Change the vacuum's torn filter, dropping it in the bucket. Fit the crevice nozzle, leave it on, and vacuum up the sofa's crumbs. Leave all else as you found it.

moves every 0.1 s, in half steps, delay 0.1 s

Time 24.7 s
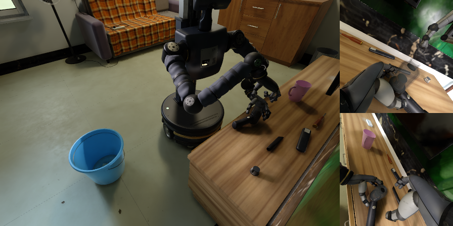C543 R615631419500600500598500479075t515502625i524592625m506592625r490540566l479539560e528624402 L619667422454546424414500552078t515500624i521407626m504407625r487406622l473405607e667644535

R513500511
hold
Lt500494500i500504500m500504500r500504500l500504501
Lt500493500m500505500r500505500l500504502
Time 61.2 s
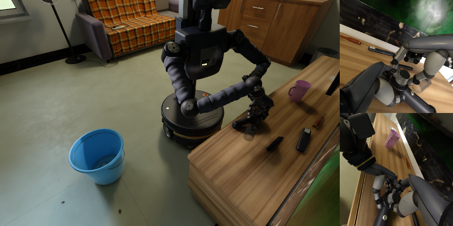C543 R619659422501600500599499513025t515524624i524564625m505564625r490543556l478542551e521638406 L619669422454550427416501553046t515486624i520426626m504424625r487426622l473428609e668644535

R497540497
R497538497
R497530497
R497522497
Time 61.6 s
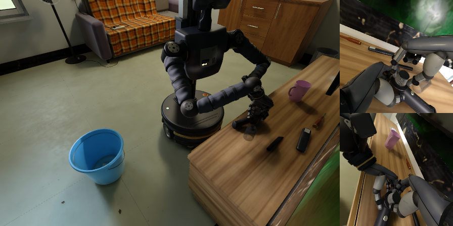C543 R619659423501600500599499513025t515523624i524564625m505564625r490543556l478542551e522638406 L619669422454550427415501553046t515486624i520425626m504424625r487426622l473428609e668644535

R497514497
R497506497
R497498497
R497492497
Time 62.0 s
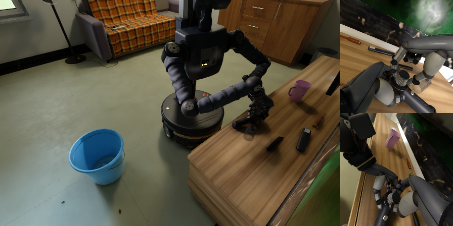C543 R619658422499600500599501513025t515524624i524564625m505565625r490543556l478542551e522638406 L619669422454550427416500554046t515486624i520426626m504424625r487426622l473428609e668644535

R500492498
hold
hold
hold
R500500500
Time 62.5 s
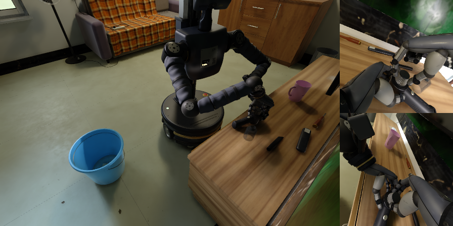C543 R619658422499600501599500513025t515524624i524564625m505565625r490543556l478542551e522637406 L619669422454550427416500554046t515486624i520425626m504424625r488426622l473428609e668644534

R500504500t502526492i498486496m500487494 Lt500463490i500520495
Rt501509498i499495499m500495498
Rt500499500i500501500m500501500
Rt500498500i500502500m500502500
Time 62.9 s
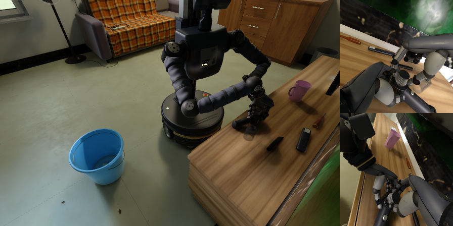C543 R619658422500600501599500513028t515522624i524566626m505566626r490543556l478542551e522637406 L619669422454550427416500554046t515486624i521426626m504424625r488426622l473428609e668644535

Rt500497500i500503500m500504500
Rt500497500i500504500m500504500
Rt500492500i499512500m500511500r500499502l501499504
Rt500494500i500510500m501509500r500498506l500499503
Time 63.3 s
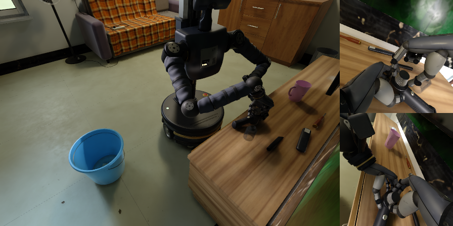C543 R619658422499600500599501513037t515519624i524571626m505571626r490543556l478541551e522637406 L619669422454550427416500554046t514486624i521426626m504424625r488426622l473428609e668644535

Rt500497500i500506500r500499504l501498506
Rl500499503
R498496500t500498500i500502500m500503500r500498504l500500503
R497476497500498500500t500496500i500504500m500505500l500500502
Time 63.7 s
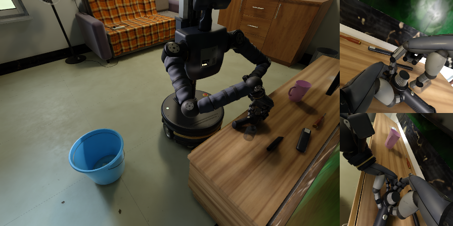C543 R619658422499600500599501513047t515515624i524578626m506578626r490541561l478540556e522637406 L619669422454550427416500554046t514486624i521426626m504424625r488426622l473428609e668644535

R493458487500496500500t500497500i500503500m500503500
R479470464500488500500t500495500i500506500m500505500r500500502l500500502
R464492439500478500500t500497500i500503500m500503500
R454508423500472500500t500494500i500506500m500506500r500501501l501500501
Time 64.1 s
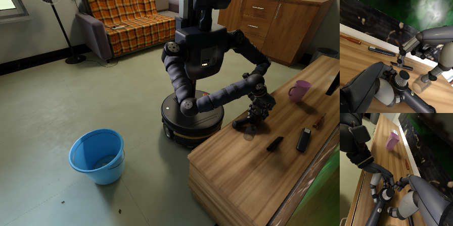C543 R614653414499600500597501523058t515510624i524584626m506583626r490539565l478540559e518634403 L619669422454550427416500554046t514486624i521426626m504424625r488426622l473428609e668644535

R452514415500470498500t500497500i500503500m500503500r500501501l501499501
R449516414500470498500t500494500i500506500m500506500
R453516421500472500500
R471508452500482500500
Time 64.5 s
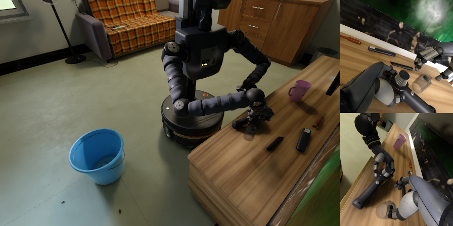C543 R603656395500600500589500545070t515504624i524590626m506590626r490540566l479539560e511632400 L619669422454550427416500554046t514486624i521426626m504424625r488426622l473428609e668644535

hold
R500500500
hold
R500504500
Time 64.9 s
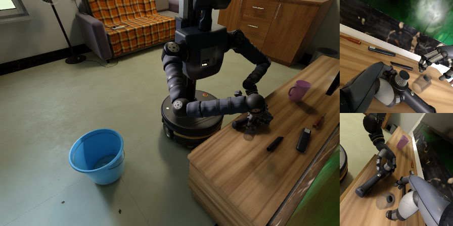C543 R602656394500600500589500546071t515504624i524590626m506590626r490540566l479539560e510632400 L619669422454550427416500554046t514486624i521426626m504424625r488426622l473428609e668644535

R500526500
R500550500 Lt502463490
R500550500
R500536500
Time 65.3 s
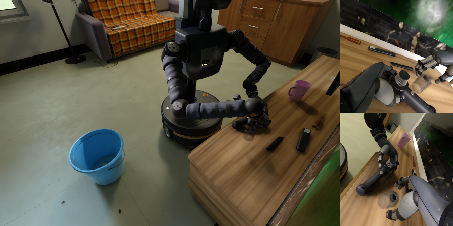C543 R602664394500600500589500546071t515504624i524590626m506590626r490540566l479539560e509635402 L619669422454550427416500554046t514486624i521426626m504424625r488426622l473428609e668644535

R500530500
R500528500
R500518502
hold
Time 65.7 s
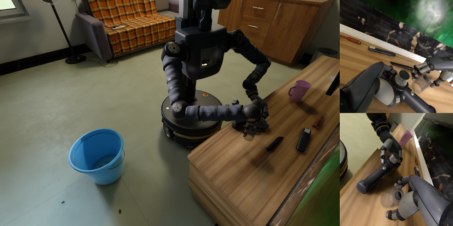C543 R602670394500600500589500546071t515504624i524590626m506590626r490540566l479539560e509638403 L619669422454550427416500554046t514486624i521426626m504424625r488426622l473428609e668644535

hold
Rt500504500i500498500m500496500
Rt500505500m500495500
Rt500505500i500497500
Rt500504500i500497500m500495500
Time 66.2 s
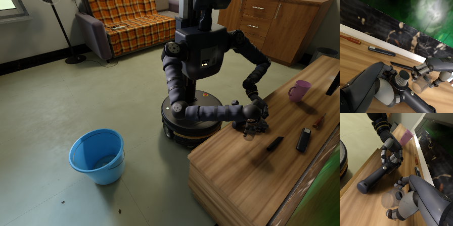C543 R602670394500600500589500546064t515508624i524588626m506586626r490540566l479539560e509638403 L619669422454550427416500554046t514486624i521426626m504424625r488426622l473428609e668644535

Rt500504500m500495500
Rt500504500i500497500m500495500
Rt500504500i500497500m500495500
Rt500504500i500497500m500495500
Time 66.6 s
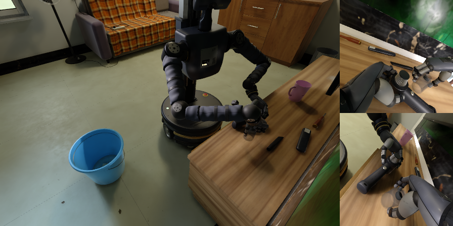C543 R602670394500600500589500546055t515512624i524585626m506580626r490540566l479539560e509638403 L619669422454550427416500554046t514486624i521426626m504424625r488426622l473428609e668644535

Rt500504500i500496500m500494500
Rt500504500m500494500
Rt500499500i500496500m500500499
Ri500495500
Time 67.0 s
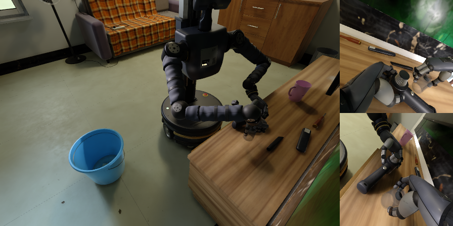C543 R602670394500600500589500546050t515513625i524581626m506577626r490540566l479539560e509638403 L619669422454550427416500554046t514486624i521426626m504424625r488426622l473428609e668644535

Ri500494500 Lt503463490m500511497
Ri500494500
Ri500493500
Rt500514498i499493498m500495499r500500499l500500499
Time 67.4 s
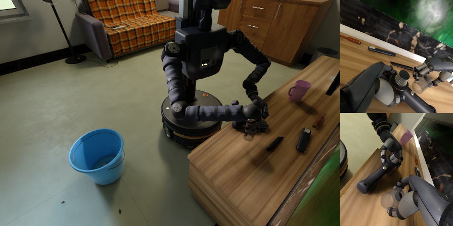C543 R602670394500600500589500546049t515512625i524575626m506578625r490540566l479539560e509638403 L619669422454550427416500554046t515486624i521426626m504424625r488426622l473428609e668644535

Rt502528495i498488497m500489497r500500497l500500497
Rt503539489i498484495m500484495l501500497
Rt504536491i498482496m500485496r500500497
Rt504536490i498480495m500483495r500500497l501501497
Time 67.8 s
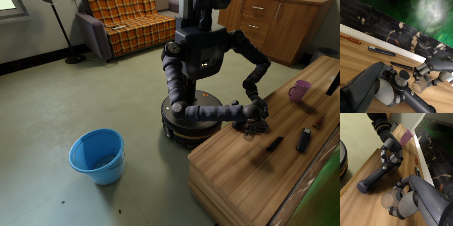C543 R602670394500600500589500546044t515516624i524575625m506576624r490540563l479539557e509638403 L619669422454550427416500554046t515486624i521426626m504424625r488426622l473428609e668644535

hold
Rr500500497
Rr500500497l500500498
R500498500
R500492500r500501497l500500498
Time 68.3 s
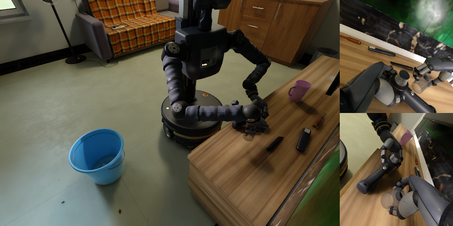C543 R602670394500600500589500546044t515516624i524575625m507575624r491540559l479540553e509638403 L619669422454550427416500554046t515486624i521426626m504424625r488426622l473428609e668644535

R500480500
R500464500
R500448502r499501499l500501499
R503430505
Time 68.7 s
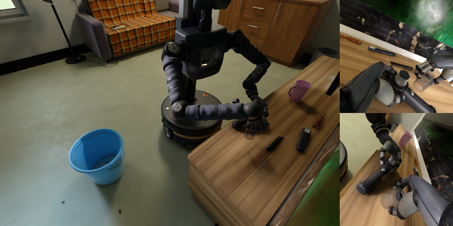C543 R602664394500600500589500546044t515516624i524575625m507575624r491541557l479540552e510635402 L619669422454550427416500554046t515486624i521426626m504424625r488426622l473428609e668644535

R507418513500498500500e514458482
R514416521500496500500r500501499l500501499
R518426532500496502500
R529448548500494502500
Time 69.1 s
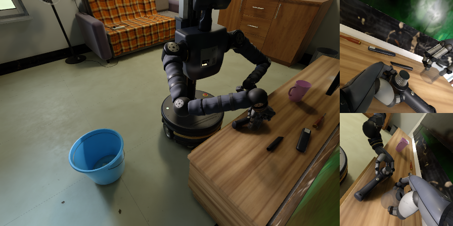C543 R605647398500600500588500548044t515516624i524575625m507575624r490542556l478541551e514626399 L619669422454550427416500554046t515486624i521426626m504424625r488426622l473428609e668644535

R536468561500494500500
R543484572500492500500
R546496577500492502500
R540506568500492502500
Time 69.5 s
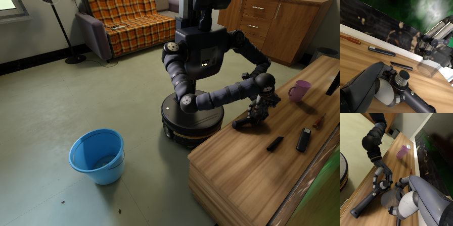C543 R613641412499600500585501552044t515516624i524575625m507575624r490542556l478542551e524625401 L619669422454550427416500554046t515486624i521426626m504424625r488426622l473428609e668644535

R530512552502494500500
R516520531
R507526513
R501528504
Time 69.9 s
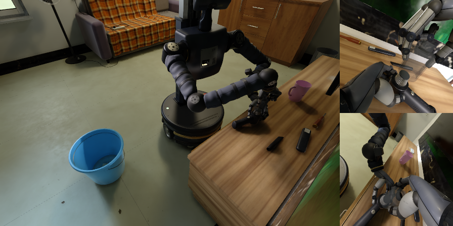C543 R619644422499600501583501555044t515516624i524575625m507575624r490542556l478542551e528627403 L619669422454550427416500554046t515486624i521426626m504424625r488426622l473428609e668644535

R500526500t505536489m499483495r500501500
R500516498
hold
hold
